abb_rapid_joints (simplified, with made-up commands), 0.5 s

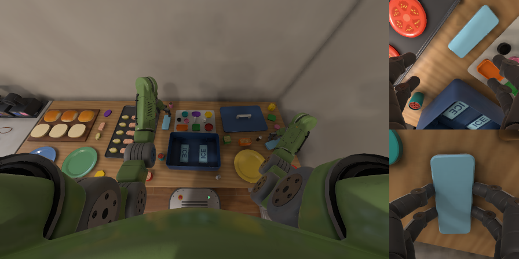R joints 42 15 23 57 141 117 79, 440 -524 23, 0 0 -100, 94 34 0, 43, tips 18 -30 146, 18 30 146, -18 30 146, -18 -30 146. L joints 2 7 47 56 125 142 -111, 558 216 137, 0 0 -100, 59 -81 0, 99, tips 18 58 147, 18 -57 147, -18 -57 147, -18 57 147. Torso joints 730. Base. Head 0 60. Camera 100 -1 800, 49 0 -87, 0 -100 0
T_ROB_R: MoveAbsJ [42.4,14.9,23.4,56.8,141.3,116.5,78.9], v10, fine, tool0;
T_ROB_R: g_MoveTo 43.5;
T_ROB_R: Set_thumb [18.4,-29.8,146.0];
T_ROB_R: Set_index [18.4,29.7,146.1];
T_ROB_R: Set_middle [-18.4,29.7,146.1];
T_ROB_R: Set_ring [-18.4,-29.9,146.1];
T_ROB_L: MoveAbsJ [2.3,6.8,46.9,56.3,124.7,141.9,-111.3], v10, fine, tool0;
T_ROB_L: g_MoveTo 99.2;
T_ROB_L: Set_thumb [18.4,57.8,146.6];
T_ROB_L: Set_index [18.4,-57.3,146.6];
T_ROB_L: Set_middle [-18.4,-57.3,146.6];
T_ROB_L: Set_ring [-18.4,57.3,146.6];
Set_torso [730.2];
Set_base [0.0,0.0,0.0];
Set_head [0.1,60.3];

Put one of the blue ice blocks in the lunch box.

T_ROB_R: MoveAbsJ [36.8,1.6,39.6,66.4,128.8,136.6,60.8], v200, fine, tool0;
T_ROB_R: g_MoveTo 28.9;
T_ROB_R: Set_thumb [18.4,-8.4,139.2];
T_ROB_R: Set_index [18.4,-2.1,134.6];
T_ROB_R: Set_middle [-18.4,-2.1,134.6];
T_ROB_R: Set_ring [-18.4,1.7,134.7];
T_ROB_L: g_MoveTo 99.5;
T_ROB_L: Set_thumb [18.4,58.2,146.8];
T_ROB_L: Set_index [18.4,-57.3,146.5];
T_ROB_L: Set_middle [-18.4,-57.3,146.5];
T_ROB_L: Set_ring [-18.4,57.3,146.5];
